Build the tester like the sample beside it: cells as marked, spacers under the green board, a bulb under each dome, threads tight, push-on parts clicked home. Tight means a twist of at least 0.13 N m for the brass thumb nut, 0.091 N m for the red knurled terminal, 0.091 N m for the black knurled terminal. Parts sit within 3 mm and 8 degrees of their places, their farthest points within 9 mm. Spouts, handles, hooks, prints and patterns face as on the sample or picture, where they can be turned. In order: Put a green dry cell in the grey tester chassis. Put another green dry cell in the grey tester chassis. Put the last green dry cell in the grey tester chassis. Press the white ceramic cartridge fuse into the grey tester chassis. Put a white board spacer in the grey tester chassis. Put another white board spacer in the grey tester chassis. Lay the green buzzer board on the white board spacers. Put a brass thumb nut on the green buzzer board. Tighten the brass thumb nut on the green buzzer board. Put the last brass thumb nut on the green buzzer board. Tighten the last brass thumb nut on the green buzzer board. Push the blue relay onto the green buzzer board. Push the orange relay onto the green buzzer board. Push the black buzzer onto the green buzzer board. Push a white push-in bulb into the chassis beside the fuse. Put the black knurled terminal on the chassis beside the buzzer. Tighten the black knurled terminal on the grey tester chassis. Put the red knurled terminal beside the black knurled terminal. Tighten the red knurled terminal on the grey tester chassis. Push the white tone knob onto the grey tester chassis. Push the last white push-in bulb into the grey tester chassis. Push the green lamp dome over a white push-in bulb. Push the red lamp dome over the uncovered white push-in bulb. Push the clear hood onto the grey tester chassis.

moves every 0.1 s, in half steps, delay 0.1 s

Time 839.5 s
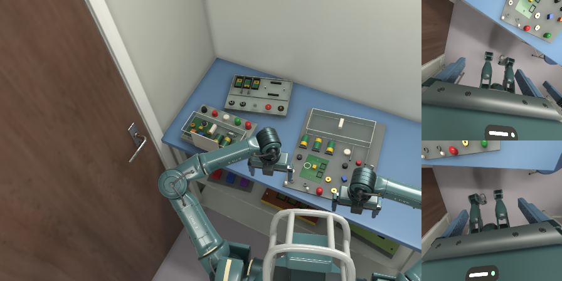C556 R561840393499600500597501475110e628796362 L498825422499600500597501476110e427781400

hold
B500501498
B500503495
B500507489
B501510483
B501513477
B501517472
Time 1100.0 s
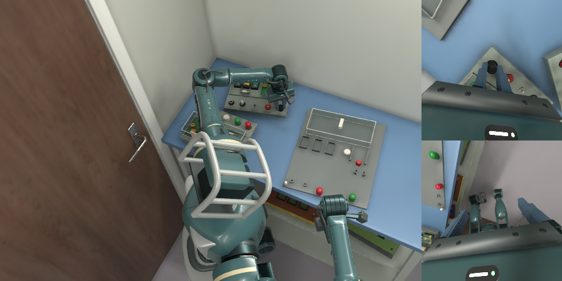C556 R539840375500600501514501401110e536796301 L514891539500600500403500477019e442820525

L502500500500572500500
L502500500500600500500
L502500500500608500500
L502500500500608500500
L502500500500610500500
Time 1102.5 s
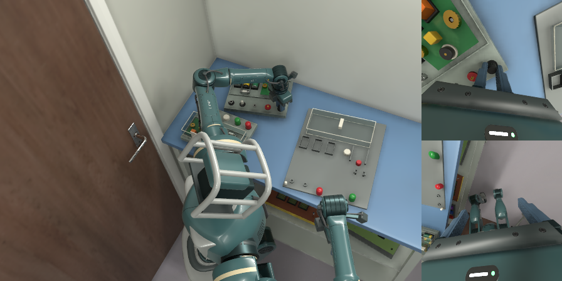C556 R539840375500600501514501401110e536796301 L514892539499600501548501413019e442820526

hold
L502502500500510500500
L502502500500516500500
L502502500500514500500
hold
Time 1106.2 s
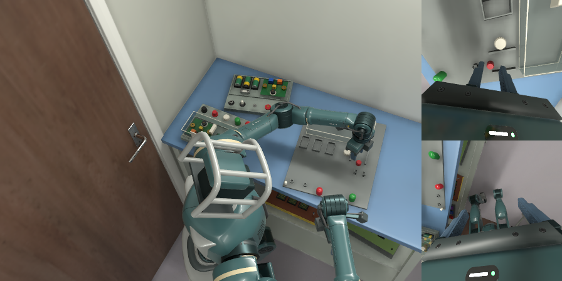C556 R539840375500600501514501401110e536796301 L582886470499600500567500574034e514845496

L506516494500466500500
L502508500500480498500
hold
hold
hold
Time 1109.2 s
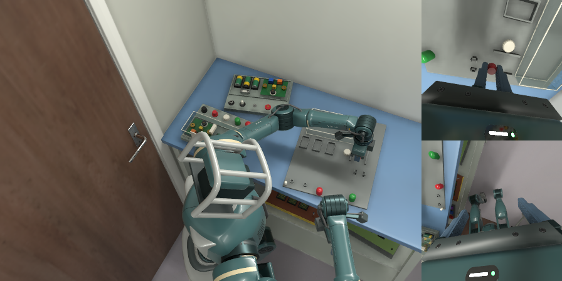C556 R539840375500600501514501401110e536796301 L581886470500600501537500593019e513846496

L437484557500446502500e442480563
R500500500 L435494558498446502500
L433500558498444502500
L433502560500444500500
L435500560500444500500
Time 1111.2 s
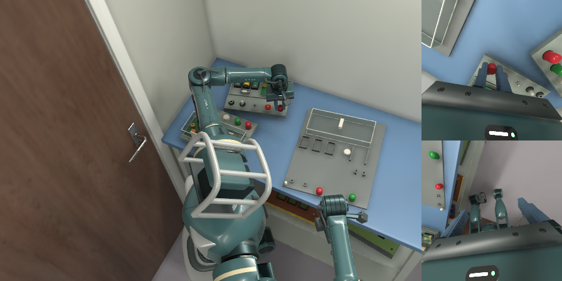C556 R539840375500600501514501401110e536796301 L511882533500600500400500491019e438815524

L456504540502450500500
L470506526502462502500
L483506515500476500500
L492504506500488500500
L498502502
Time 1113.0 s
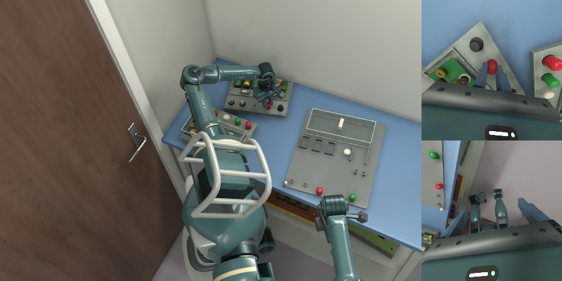C556 R539840375500600501514501401110e536796301 L501890542500600500412500452019e433810522

hold
hold
hold
L500502500500544500500
L500502500500588502500
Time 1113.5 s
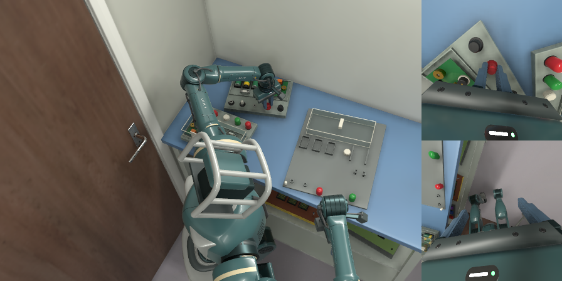C556 R539840375500600501514501401110e536796301 L501891542500600500411500455019e433810522

L500502500500606502500
L500502500500608502500e500510502
L500502500500608502500
L500502500500608502500
L500502500500608502500
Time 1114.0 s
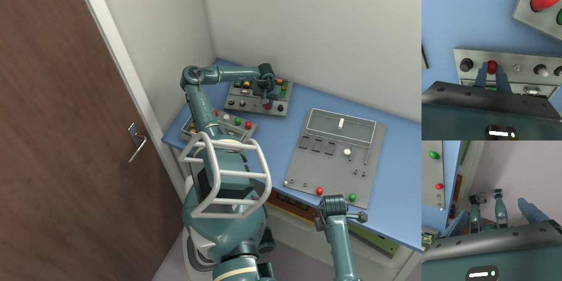C556 R539840375500600501514501401110e536796301 L500891542499600500413499549019e433811522

L500502500500608502500
L500502500500606502500
L500502500500606502500
L500502502500608500500
L500502502500608500500e496506500
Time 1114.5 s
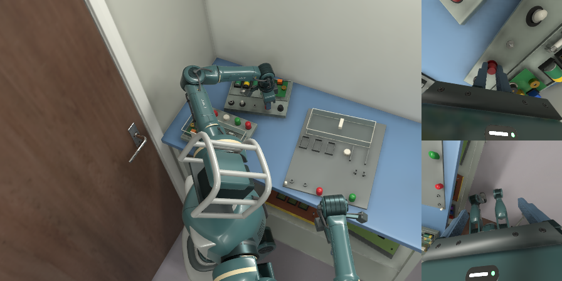C556 R539840375500600501514501401110e536796301 L500891542499600500493500600019e433811522

L502502502502608500500
L502502500502608500500
L502502500500606500500
L502502500500606500500
L502502500502608500500
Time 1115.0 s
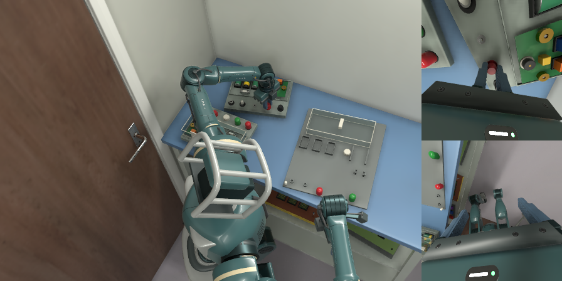C556 R539840375500600501514501401110e536796301 L500891543499600500580501560019e433812522

L502502500500608500500
L502502500500606500500e496506500
L502502500500608500500
L502502500500608500500
L502502500500608500500
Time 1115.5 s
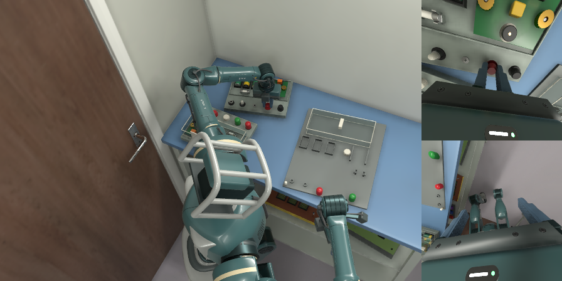C556 R539840375500600501514501401110e536796301 L501891543499600501594501466019e433813522

L502502500500608500500
L502502500500600500500
L502502500500562500500
L502502500500524500500
hold
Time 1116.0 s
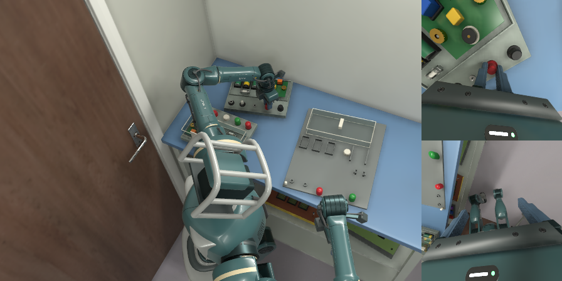C556 R539840375500600501514501401110e536796301 L501891543499600501543501410019e433812522

hold
L500502500500498500510
hold
L500500500
hold
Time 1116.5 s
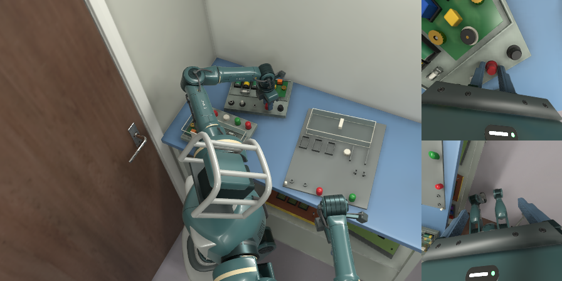C556 R539840375500600501514501401110e536796301 L501892543499600501543501409029e433812522

L500500500500492500500
L500500500500454500500
L500500500500412498500e496504500
L500498500500390498500
L500500500500386500500
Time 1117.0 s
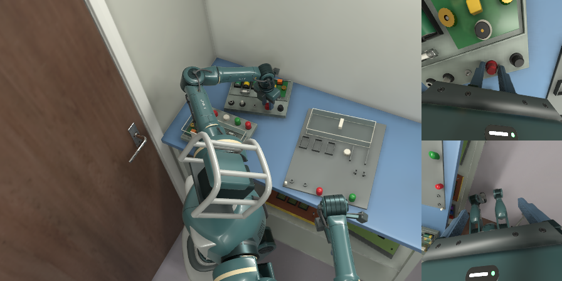C556 R539840375500600501514501401110e536796301 L501891542500600501577501436029e432813522

L500500500500386500500
L500500500500388500500
L500500502500388500500
L500500502500388500500
L500500500500388500500e498504500
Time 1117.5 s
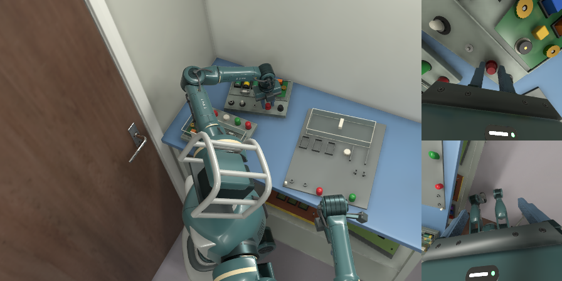C556 R539840375500600501514501401110e536796301 L501891543499600501594501534029e433812522

L500500500500386500500
L500500500500386500500
L498500500500386500500
L500498500502386500500
L500498500502388500500
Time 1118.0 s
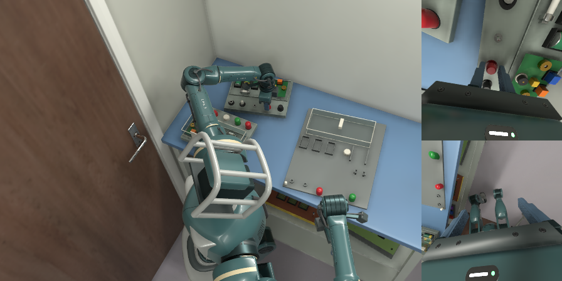C556 R539840375500600501514501401110e536796301 L500891543499600500517500599029e433812522

L500500500500388500500
L500500500500388498500e498502500
L500500500500388498500
L500500498500386500500
L500500500500388500500
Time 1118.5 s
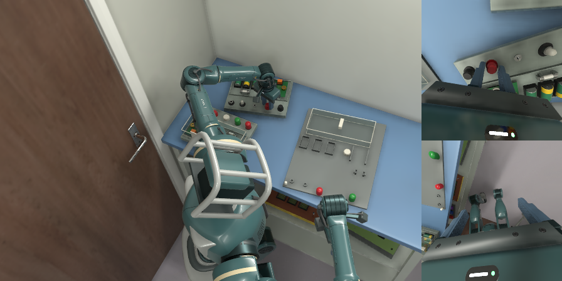C556 R539840375500600501514501401110e536796301 L501891543499600500424499565029e433811522

L500500500500388500500
L500500500500388500500e498502500
L500500500500394500500
L500500500500434500500
L498500500500476500500
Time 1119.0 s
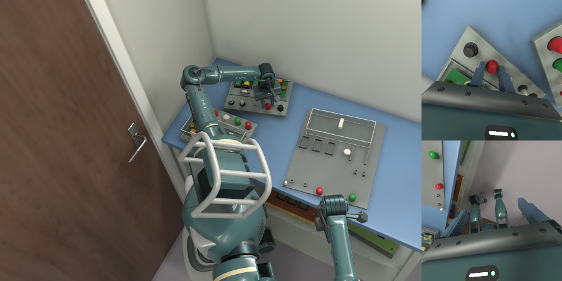C556 R539840375500600501514501401110e536796301 L501891543499600500404500472029e433811522

L500500500500496500500
hold
L500500500500500500485
hold
hold
hold
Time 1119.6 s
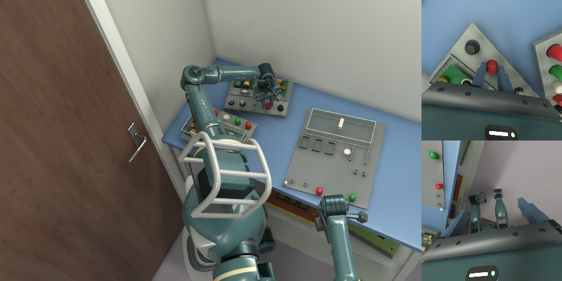C556 R539840375500600501514501401110e536796301 L500891543500600500405500468020e433811522

L500500500500508500500
L500500500500546500500
L500500500500586500500
L500500500500604500500
L500500500500608500500
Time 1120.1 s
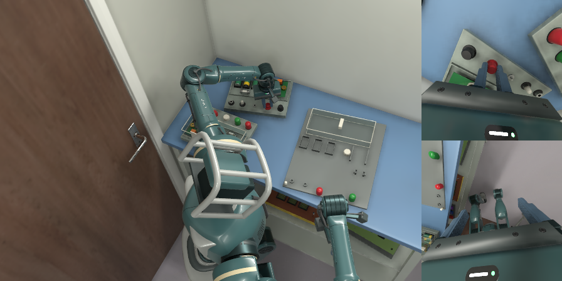C556 R539840375500600501514501401110e536796301 L500891543499600500400499499020e433811522

L500500500500608502500
L500500500500610502500
L500500500500610500500e496506500
L498500500500610500500
L498500500500608502500
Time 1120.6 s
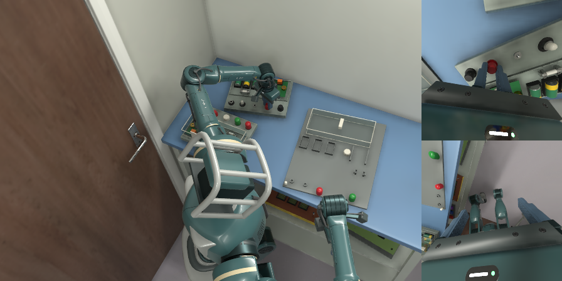C556 R539840375500600501514501401110e536796301 L501891543499600500446500584020e433811522

L498500500500608500500
L498500502500610500500
L498500502502610500500
L500500502502608500500
L500500502500608500500e500510502
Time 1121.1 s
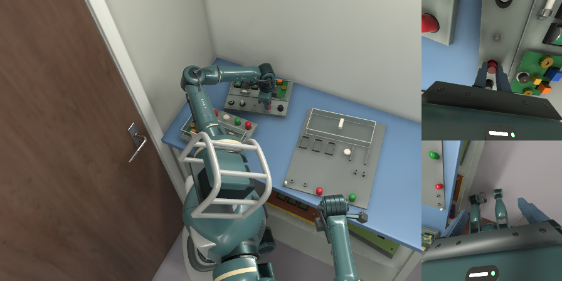C556 R539840375500600501514501401110e536796301 L501891542499600500543500590020e433811522

L500500502500610500500
L500500502502608500500
L500500502502610500500
L500502502500610500500
L500502502500608500500
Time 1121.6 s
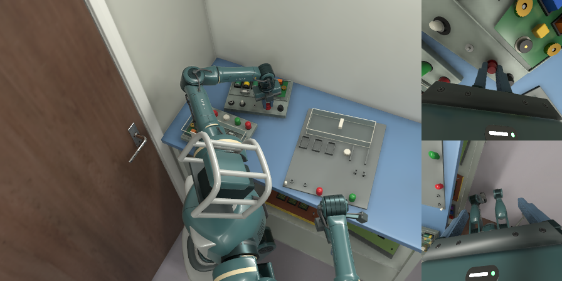C556 R539840375500600501514501401110e536796301 L501891542499600501599501512020e432812522

L500502502500608500500
L500502502500610500500
L502502502500602500500e496506500
L502502502500564500500
hold
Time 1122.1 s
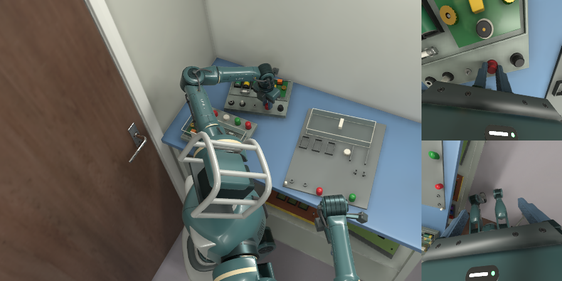C556 R539840375500600501514501401110e536796301 L500891542499600500565501424020e432813522

hold
hold
L500500500500500500500
hold
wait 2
L500500500500500500510
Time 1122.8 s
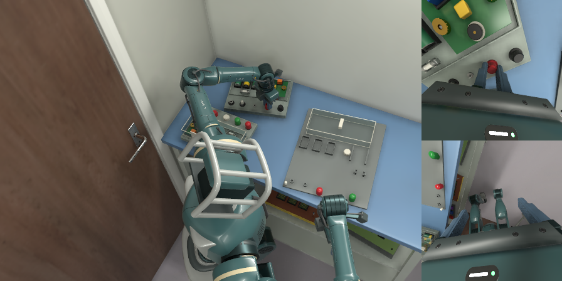C556 R539840375500600501514501401110e536796301 L500891542499600500556501417020e432813522

hold
hold
hold
L500500500500482500500
L502500502500442500500
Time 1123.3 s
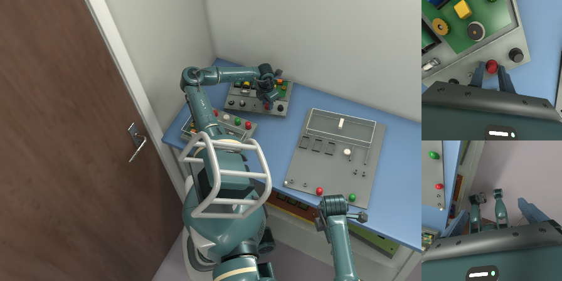C556 R539840375500600501514501401110e536796301 L500891542500600500556501417030e432813522

L502500502500406500500
L500502500500394500500
L500500500500392500500
L500500500500392500500
L500500500502390500500e498502500
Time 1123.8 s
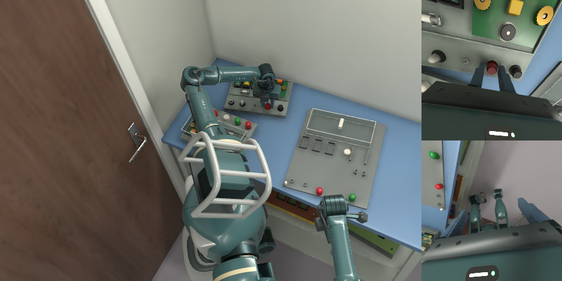C556 R539840375500600501514501401110e536796301 L500891543499600500598501481030e433812522

L500500500502390500500
L500500500500390498500
L500500500500390498500
L500498500500390500500
L500500498500392500500
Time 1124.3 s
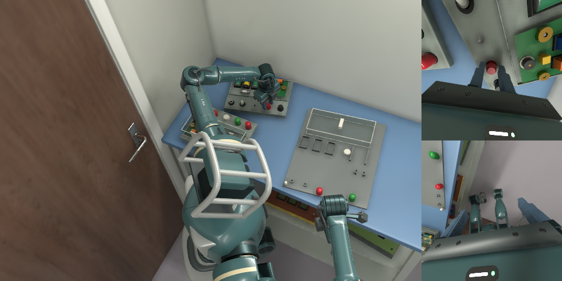C556 R539840375500600501514501401110e536796301 L500891543499600501568500573030e433812522

L500500500500392500500e498502500
L500500500500392500500
L500500500500390500500
L500500500500390500500
L500498500500390500500
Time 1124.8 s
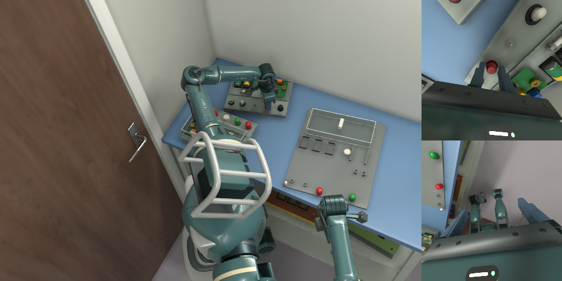C556 R539840375500600501514501401110e536796301 L500891543499600500475499597030e433812522

L500500500500392500500
L500500500500392500500e498502500
L500500500500392500500
L500500500502392500500
L500500500502390500500
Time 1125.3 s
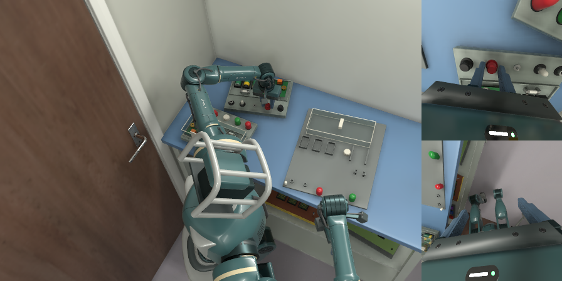C556 R539840375500600501514501401110e536796301 L501891543499600500405499530030e433811522

L500500500500406500500
L500500500500450500500
hold
hold
L500500500500500500484
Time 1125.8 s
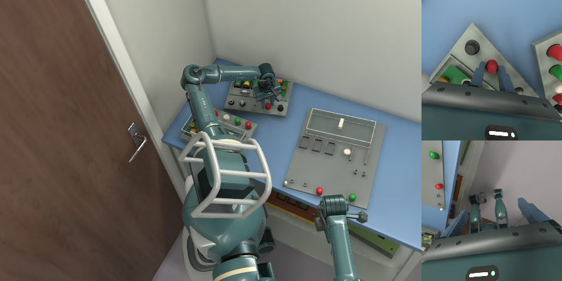C556 R539840375500600501514501401110e536796301 L500891543499600500405499468030e434810522

hold
hold
hold
L500500500500504500500
L500500500500536500500
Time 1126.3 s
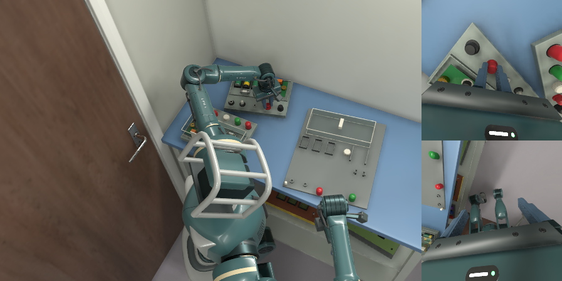C556 R539840375500600501514501401110e536796301 L500891543499600500405499468019e433810522

L500500500498578500500e496506500
L500500500498604500500
L500500500500610500500
L500500500500608500500
L500500500500608500500
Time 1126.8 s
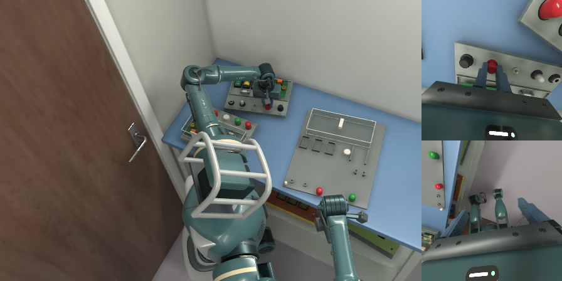C556 R539840375500600501514501401110e536796301 L501891543499600500406499535019e433811522

L500500500500610500500
L500500500500608502500e500510502
L500500500500610502500
L500500500500608500500
L500500502500608500500
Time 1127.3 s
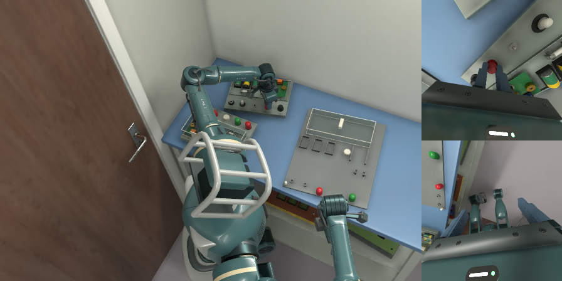C556 R539840375500600501514501401110e536796301 L501891543499600500479499598019e433812522

L500500502500610502500
L500500502500610500500
L500500502500608500500
L500500502500608500500
L500500502500610500500e496506500
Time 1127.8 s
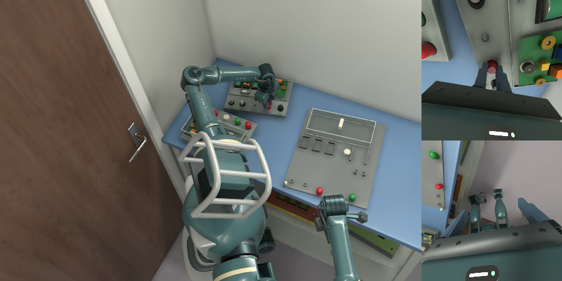C556 R539840375500600501514501401110e536796301 L501891542499600501572500570019e433812522

L500500502500610500500
L500500502500608500500
L500500502500608500500
L500500502502608500500
L500500502502608500500
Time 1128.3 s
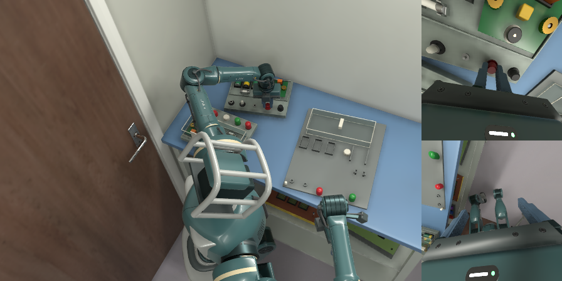C556 R539840375500600501514501401110e536796301 L500891542500600500597500476019e432812522

L502500502500606500500
L502500502500572500500
L502500502502532500500
hold
hold
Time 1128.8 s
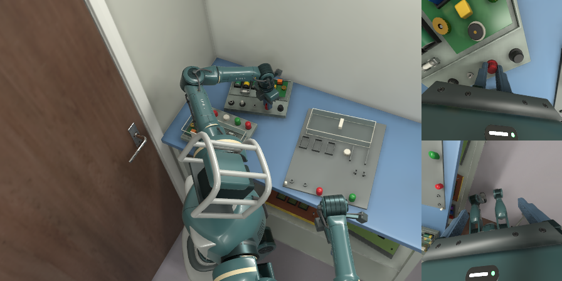C556 R539840375500600501514501401110e536796301 L500891542500600500557500418019e432812522

L502500502500498500510
hold
hold
hold
L500500498500484500500
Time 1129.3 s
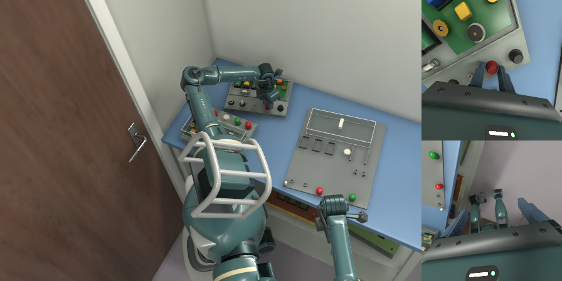C556 R539840375500600501514501401110e536796301 L501891543500600500557500418029e433812522

L500500500500442500500e496506500
L498500500500406500500
L500500500500394500500
L500500500500392500500
L500500500500390500500
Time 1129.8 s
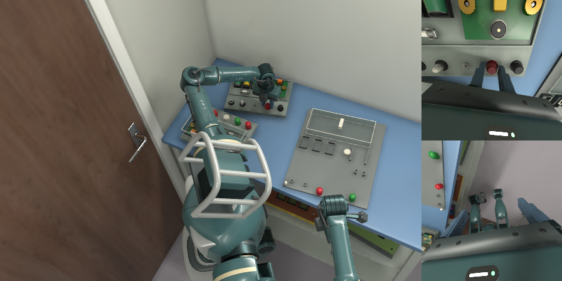C556 R539840375500600501514501401110e536796301 L500891543500600500592501462029e432812522

L500500500500390500500
L500500500500390500500
L500500500500392500500e498502500
L500500500500392500500
L500500500500390500500
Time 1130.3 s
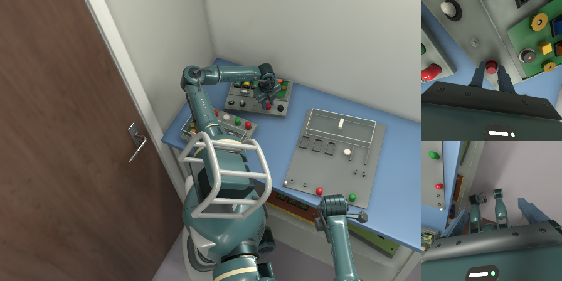C556 R539840375500600501514501401110e536796301 L500891543499600501582500558029e433812522

L500500500500390500500
L500500500500392500500
L500500500500392500500e498502500
L500500500500390500500
L500500500500390500500
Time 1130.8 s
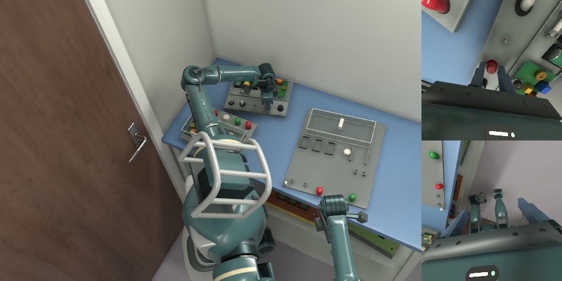C556 R539840375500600501514501401110e536796301 L501891543499600500494500600029e433812522

L500500500500392500500
L500498500502392500500
L500500500500392500500
L500500500500390500500e498502500
L500500500500390500500
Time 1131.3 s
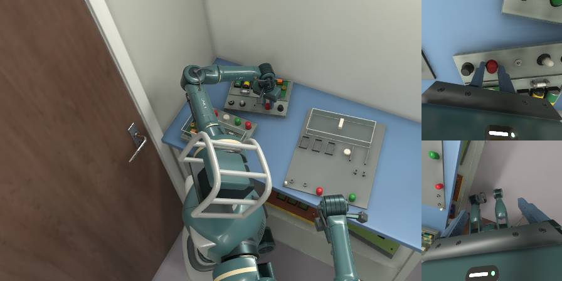C556 R539840375500600501514501401110e536796301 L501891543499600500413499549029e433811522

L500500500500392500500
L500500500500408500500
L500500500500448500500
hold
L500500500
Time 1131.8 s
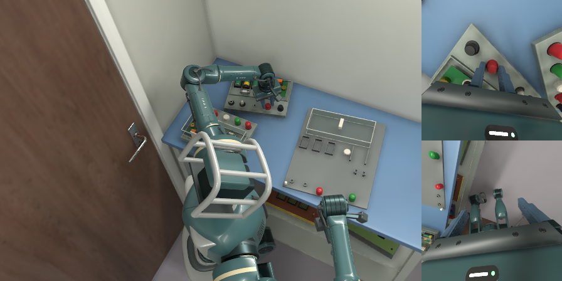C556 R539840375500600501514501401110e536796301 L501891543499600500405499469029e433810522

hold
L500500500500500500485
hold
hold
hold
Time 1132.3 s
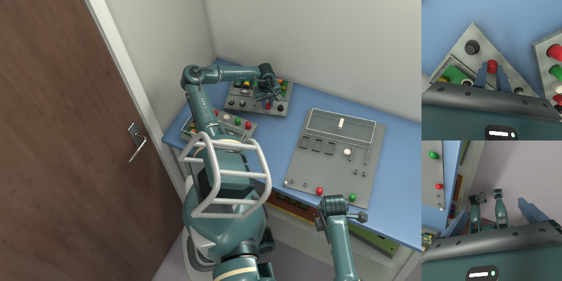C556 R539840375500600501514501401110e536796301 L500891543499600500405499468020e433810522

L500500500500518500500
L500500500500558500500
L500500500500592500500
L500500500500606500500
L500500500500610500500e500512502
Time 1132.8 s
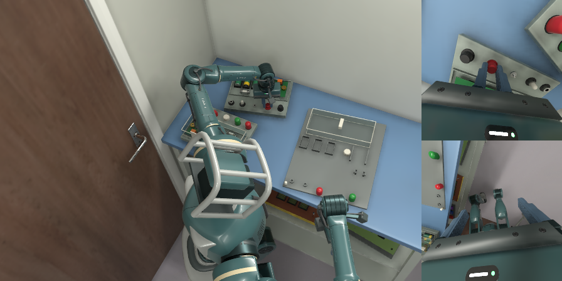C556 R539840375500600501514501401110e536796301 L501891543499600500401499515019e433810522

L500500500500610500500
L500500500500610500500
L500500500500608500500
L500500500500608500500
L500500500500608500500
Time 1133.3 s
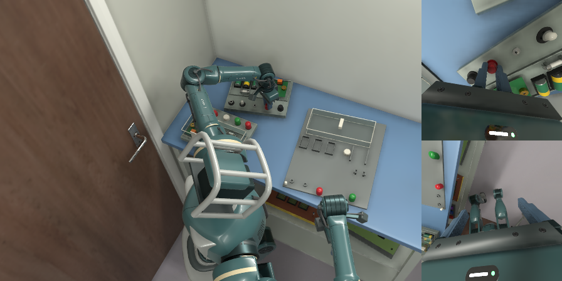C556 R539840375500600501514501401110e536796301 L501891543499600500460499592019e433812522

L500500500500610502500
L500500502500610500500
L500500502500608500500
L500500502500610500500e496506500
L500500502500610500500
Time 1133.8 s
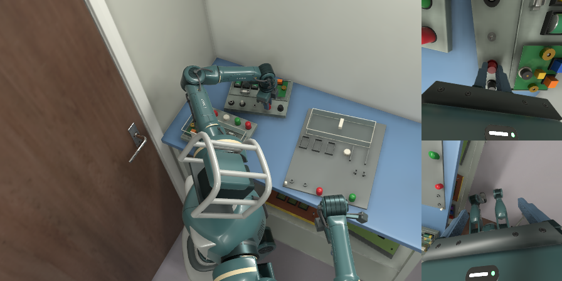C556 R539840375500600501514501401110e536796301 L501891542499600500556500583019e433811522

L500500502500610500500
L500500502500608500500
L500500502500608500500
L500500502500610500500
L500500502500608500500
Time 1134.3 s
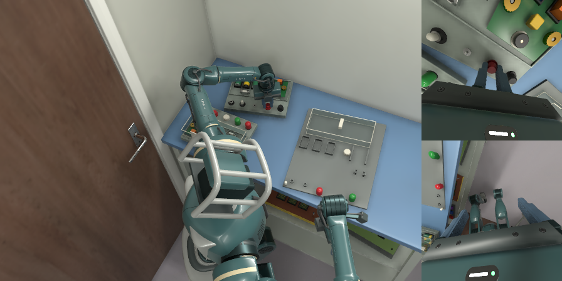C556 R539840375500600501514501401110e536796301 L500891542499600500600501496019e433812522

L500500502500610500500e496504500
L500500502500610500500
L502500502500592500500
L502500502500552500500
hold
